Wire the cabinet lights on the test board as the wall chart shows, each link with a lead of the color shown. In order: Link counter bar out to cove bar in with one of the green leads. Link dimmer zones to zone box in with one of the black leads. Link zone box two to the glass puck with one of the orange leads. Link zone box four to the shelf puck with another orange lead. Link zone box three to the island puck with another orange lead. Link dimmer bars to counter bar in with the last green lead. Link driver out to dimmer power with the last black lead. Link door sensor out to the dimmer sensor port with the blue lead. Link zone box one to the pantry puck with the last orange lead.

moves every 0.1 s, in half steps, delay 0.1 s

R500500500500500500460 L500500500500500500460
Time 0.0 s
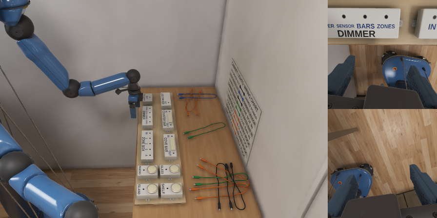C537 R453704337500600500486500401094e390658385 L460739559500600500486500401094e382690545

R499494503495502496460 L499494498496496497460
R498484508486504492460 L498484497490488494460
R494480526480506488500 L493476492482482492500
R489480550477506483460 L489470483474478490460
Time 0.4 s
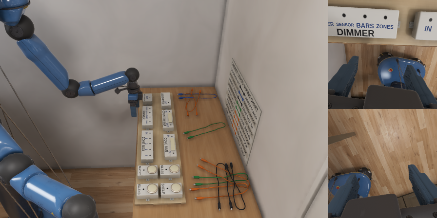C537 R452702338504600493484494401083e388662387 L460737559503600495492495400075e381691546

R486484574476504481460 L483464469467478491460
R489492600479500479464 L479460450461478492471
R489500616485494481500 L475458434457480492500
R486506620490492485500 L473460423456486495500
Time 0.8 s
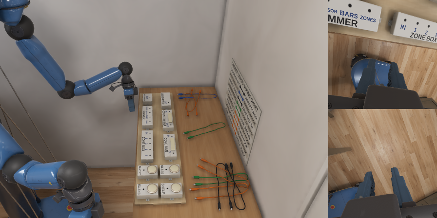C537 R450699357519595477481480404026e379679402 L456729550513595470508469405025e375693547

R485512618496490489500 L471464420459490500500
R483516617500488491500 L470468418461492503500
R480516616501486493500 L466470418462496505500
R476518617502484495500 L463472420461498508500
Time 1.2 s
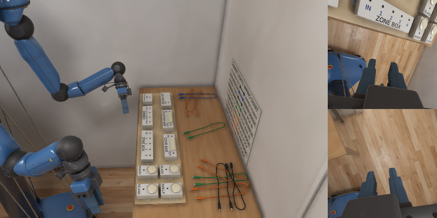C537 R446701382529592475487478403025e367690417 L450721532517581444515442420025e367696545

R471518617503484496500 L457474423462498514500
R468518616503482498500 L454478425464500518500
R465520613506482499500 L451478424463502520500
R461522611507480501500 L451478424463502528500
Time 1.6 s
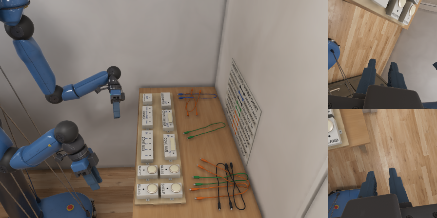C537 R439705408535592480498480402025e355695427 L440715515509565424523425439025e360698542

R458522610505480502500 L456480429464502534500
R456522611506480503500 L465484437467502539500
R461522606506482503500 L476488452472500541500
R470520594504488503500 L486492471479496537500
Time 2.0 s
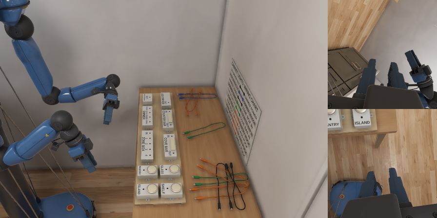C537 R430710432536593489513484402025e343698432 L431711500494543410544420459025e357698540

R482514570 L493496488485496527500
R492506534501498502500 L497500495
hold
R500502500 L502500499500500500500
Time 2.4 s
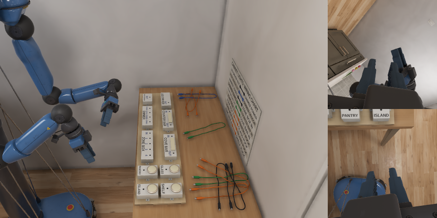C537 R426712444536593491516484403025e339699433 L430711498490534406557425467025e357698540

hold
hold
L498500501
B503502501
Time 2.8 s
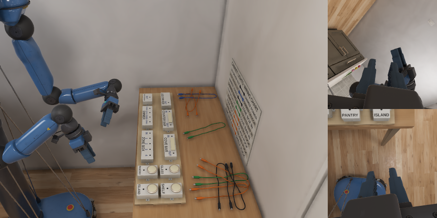C537 R426712444535593491517485403025e339699433 L430711498490534406557425467025e357698540

B506504502
L503500501 B510507502
B513509503
B517511504
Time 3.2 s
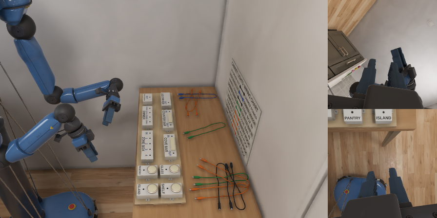C537 R430712446536593492517485403025e342699435 L433711500491534406557425467025e360698542

B519513505
B522515506
B525517507
B528519507
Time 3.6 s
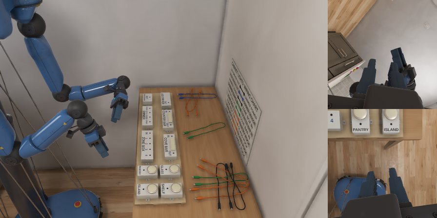C537 R439712452536593492519485403025e352699440 L441711506492534406558425468025e368698547

B530521507
B532522508
B534523509
B536524509
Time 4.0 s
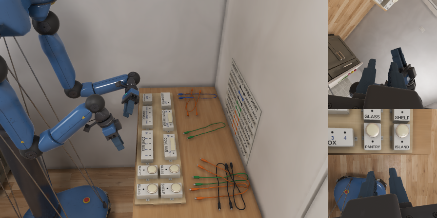C537 R456712463536593493521485403025e367699448 L457711517494534406558425469025e381698555

B537525510
B538526510
B539527510
B539527510
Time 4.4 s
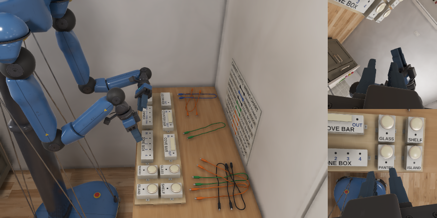C537 R475712476536593494524485404025e386699458 L474711531497534406559425471025e397698566

B539527510
B539527510
B539527510
B539526510
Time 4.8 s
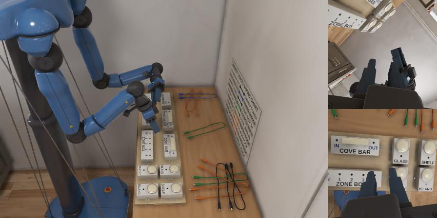C537 R494712491536593495527485405025e406699470 L492711545500534406560425473025e413698578

B538525510
B536524509
B534524509
B533523508
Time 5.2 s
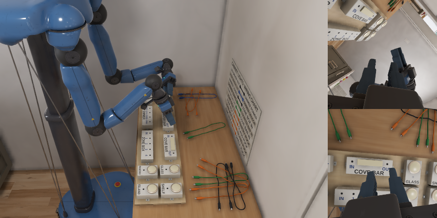C537 R512712505536593496530485406025e424699482 L508711559503534406561425475025e428698590

B531521508
B528519507
B526517507
B523515506
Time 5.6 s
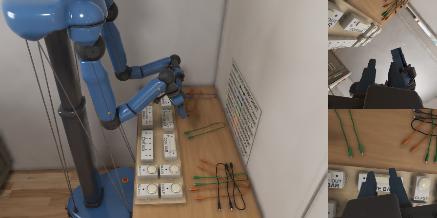C537 R526712518536593497532484407025e439699492 L521711572505534406562425476025e441698601

B520514505
B517512504
B514509504
B511507503
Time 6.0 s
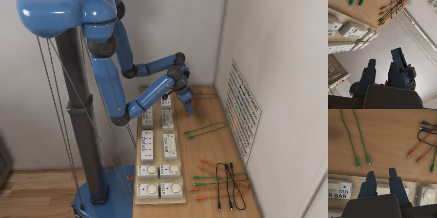C537 R535712525536593498533485407025e449699499 L529711579506534406562425477025e449698607

B508505502
B504503501
hold
hold
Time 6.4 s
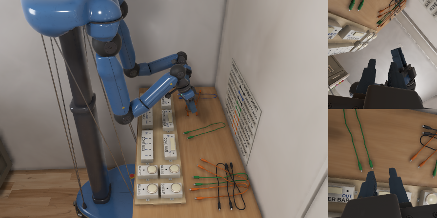C537 R538712528536593498534485407025e453699502 L531711582507534406562425478025e452698610

hold
hold
hold
hold
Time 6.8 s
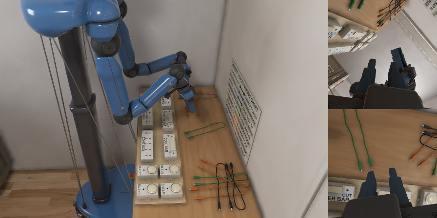C537 R537712528536593498534485407025e453699502 L531711581507534406562425478025e452698610

R500504500 L500504500
R500516500e500516500 L500516500e500516500
R497532499e501534502 L499532498e500534500
R497540499e500542500 L500540500e500542500
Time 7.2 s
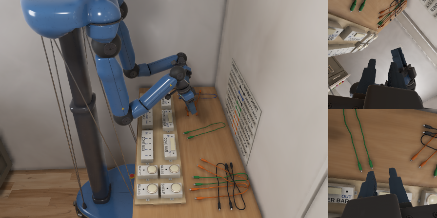C537 R537715528536593498534485407025e453700502 L531714582507534406562425478025e452699610

R500540500e500540500 L500540500e500540500
R503532501e503536501 L500532500e500536500
R500516500e503520501 L500516500e500522500
hold
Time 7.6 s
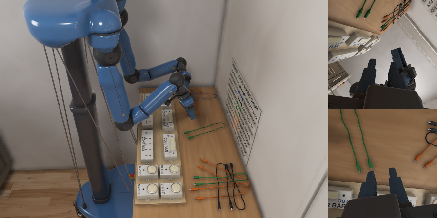C537 R537723528536593498534485407025e453709502 L531722581507534406562425478025e452708610

hold
hold
hold
R506512506485502506500
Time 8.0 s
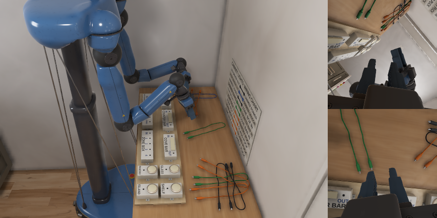C537 R537723528536593498534485407025e453709502 L531721581507534406562425478025e452709610

R512530514469502515500
R520560528460498522500
R525586537456496529500
R523590533461494533500
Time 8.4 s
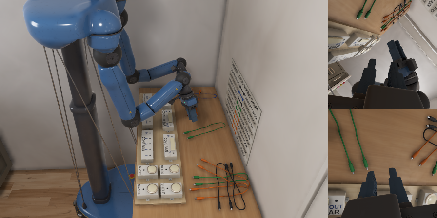C537 R540733532524594475537467413025e460708507 L531722581507534406562425478025e452709610

R516584525469496538500
R509572516480500543500
R505558509494506547500
R503548505504510548500
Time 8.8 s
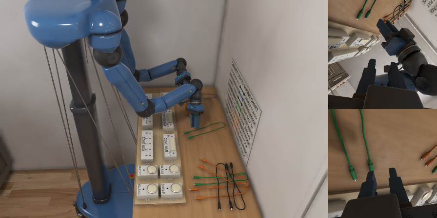C537 R544751537496590456550464421025e476701519 L531722582507534406562425478025e452709610

R498536501514516550500
R493526499518520549500
R492516498518518540500
R491508496516516528500
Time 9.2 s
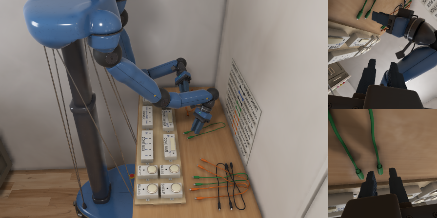C537 R543758537462586465549487414025e496690523 L531722582507534406562425478025e452709610

R492502498510510515500
hold
hold
R500500500
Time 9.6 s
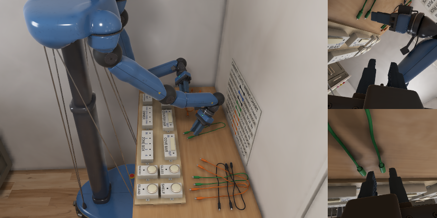C537 R542759537448582475543500410025e503684523 L531722581507534406562425478025e452709610

hold
hold
R495508496
R487516493500502500500
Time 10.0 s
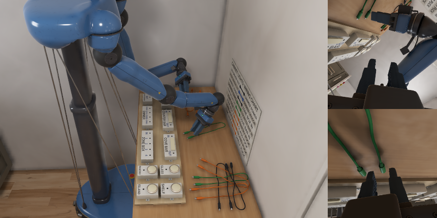C537 R542759537448582475543500410025e503684523 L531722582507534406562425478025e452709610

R483522491
R484524493
R488518495
R492510498
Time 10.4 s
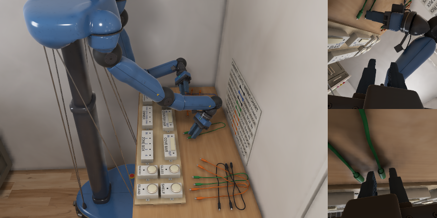C537 R539764535448582475543500410025e501686521 L531722581507534406562425478025e452709610

R495506498
R497504499502500499475
hold
hold
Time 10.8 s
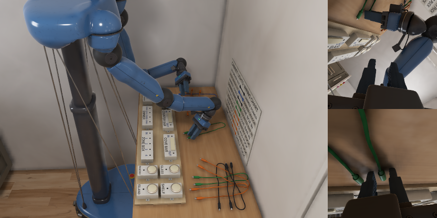C537 R538765535448582476543500410025e500687521 L531722582507534406562425478025e452709610

hold
hold
hold
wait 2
R506486494496486509500 L506514478498508508500
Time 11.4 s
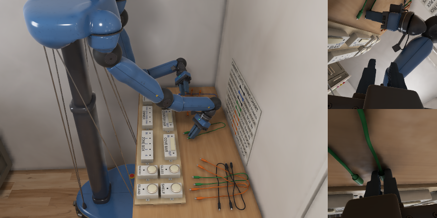C537 R538765535449582476543500410010e499688521 L531722581507534406562425478025e452709610

R518470488494474515500 L515532453497518515500
R542464472498472508500 L527550433505526522500
R558470456502474499500 L532564418516532525500
R567480447504476491500 L530574410531536526500
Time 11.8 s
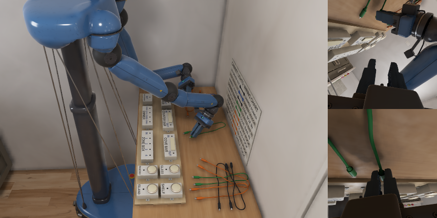C537 R541760533447578467554501416010e506680524 L533727575496533406566430472025e461707610

R569488443507478484500 L524578411542538527500
R566494443509478479500 L509574426552538524500
R561498445509476479500 L497570445558538518500
R549500457513476486500 L492562461559534511500
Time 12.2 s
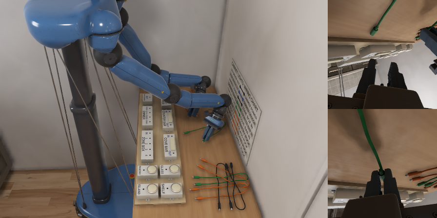C537 R556757521460584463568500427010e507681518 L539743555462550422565455439025e486697602

R536500471517476493500 L494552473556530501500
R519500485512484498500 L494538485544524496500
L496524493531518494500
L497512499516510496500
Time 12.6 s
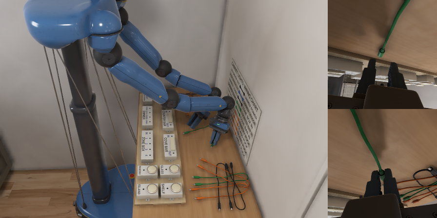C537 R566757512474591467580501440010e506684513 L538757547442573464546494412025e500684588

L500502500506502499500
R498500501 L498500501
hold
L499502498
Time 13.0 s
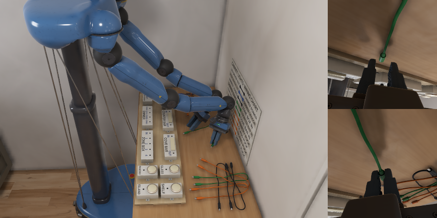C537 R566757513474591467580501440010e506684513 L537759547442577473543501410025e502682585

L494510497
L488518495
L483522494497498499500
L483522494
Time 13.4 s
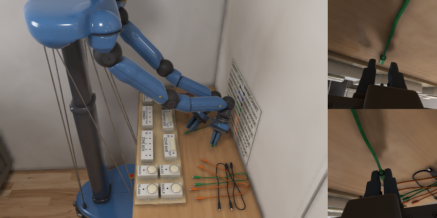C537 R566757512474591467580501440010e506684513 L536761546442577473543501410025e501682585

L488516495500500500500
L494508497
L496504497
L497502499500500500475
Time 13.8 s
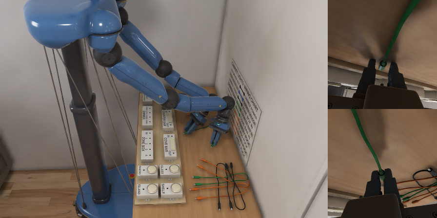C537 R566757513474591467580501440010e506684513 L533764545442576472543500410025e500683585

hold
hold
hold
hold
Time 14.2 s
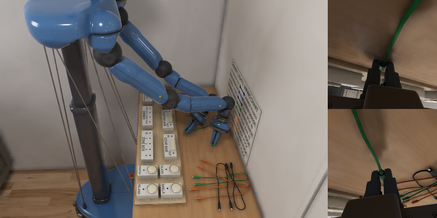C537 R566757513474591467580501440010e506684513 L533764545442576472543500410011e500684585

hold
hold
L499502498
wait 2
R501480502502502499500 L503480501490504499500
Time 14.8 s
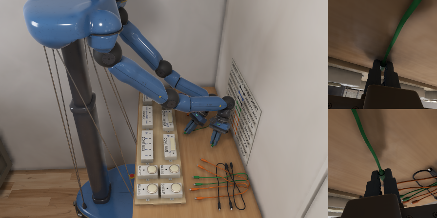C537 R566757513474591467580501440010e506684513 L533764545442576472543500410010e500683585

R503460505504506495500 L510456506478506494500
R514448513509506488500 L535438517475504480500
R525442525515502482500 L557428525477502467500
R535438538522498478500 L572424535483500457500
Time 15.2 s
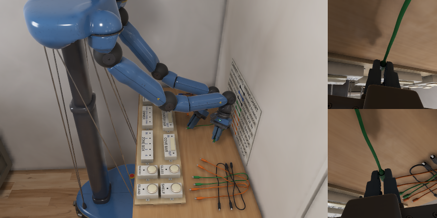C537 R569748515480594473578499438010e503687512 L539754547450578463539482410010e494690590

R541436546526494476500 L581424547491496450500
R538436552530490476500 L576428563500492450500
R529436560535486476500 L566432578507490450500
R512440567537482480500 L552436590513488454500
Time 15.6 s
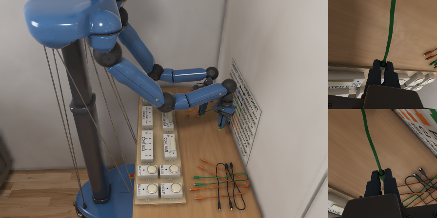C537 R577734525498600493581498442010e502688512 L555738559482589458532465412010e488695597

R499442572537478484500 L543440598518484458500
R491446574538476486500 L537444603521482459500
R483450573540474485500 L531448606523480460500
R479454573540472485500 L528452608527476462500
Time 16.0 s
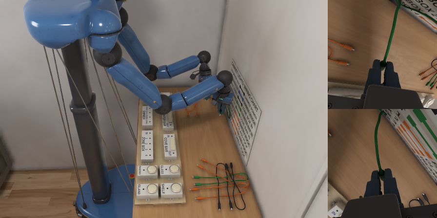C537 R576721541510597522590501457010e498691511 L564725581517594470532466411010e482699602

R479456573541472484500 L526454609530474463500
R485462572542474481500 L521456607533476461500
R490468569544478480500 L521460607535476460500
R496474562546484479500 L525464603540480457500
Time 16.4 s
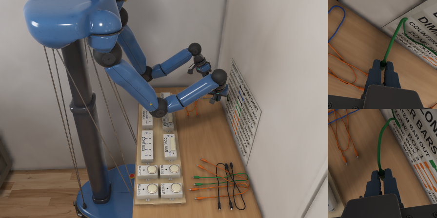C537 R573712558514584553597498476010e493694510 L569715604547588497539476411010e474703606

R501480552546490479500 L530466591546484456500
R503486535542498481500 L525474562549492461500
R503494517536502487500 L516486532546502468500
R502498503523504492500 L507494512529504482500
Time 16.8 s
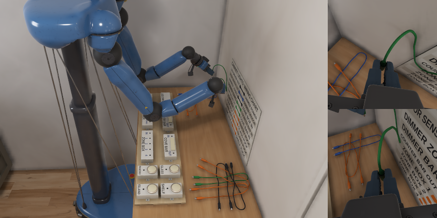C537 R572708568521560577598491480010e487699507 L575709621569566528542494410010e465706606

hold
L501500502502500499500
hold
hold
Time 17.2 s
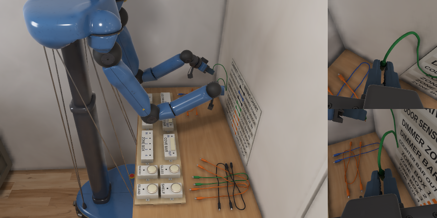C537 R573708568524554581597490478010e484700506 L575709622573560532541500409010e460707605

hold
hold
B499498500
B496494500
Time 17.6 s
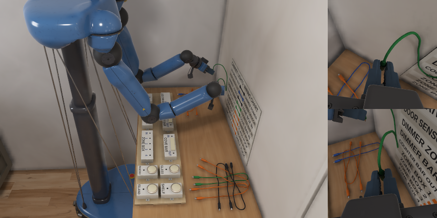C537 R573708568524554581597490478010e484700506 L575709622573560532541500409010e460707605

B492487500
B487479500
B482472500
B479467499
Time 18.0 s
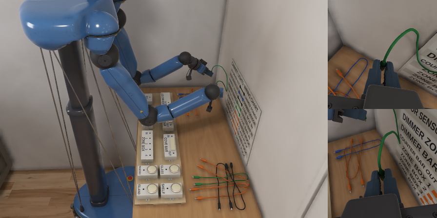C537 R570708563524555580597490478010e481700500 L573709618573560532541499409010e457707600

B477463499
B475460500
B473458500
B473458499
